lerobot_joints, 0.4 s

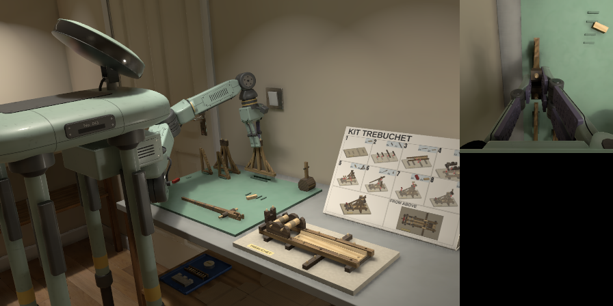R joints -49 107 78 68 69 103 64, 809 92 986, 1 -17 -98, -100 -1 0, 13. Torso joints 589. Base. Camera -460 -1110 1454, 65 71 -28, 71 -69 -8
{"j1.pos": -48.7, "j2.pos": 106.6, "j3.pos": 78.1, "j4.pos": 67.9, "j5.pos": 69.2, "j6.pos": 102.6, "j7.pos": 64.5, "grip.pos": 11, "t1.pos": 588.5, "forward.pos": 0.0, "left.pos": 0.0, "turn_left.pos": 0.0}

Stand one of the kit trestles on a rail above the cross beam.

{"j1.pos": -47.9, "j2.pos": 108.0, "j3.pos": 77.5, "j4.pos": 65.8, "j5.pos": 68.6, "j6.pos": 104.2, "j7.pos": 65.0, "grip.pos": 0, "t1.pos": 588.5, "forward.pos": 0.0, "left.pos": 0.0, "turn_left.pos": 0.0}
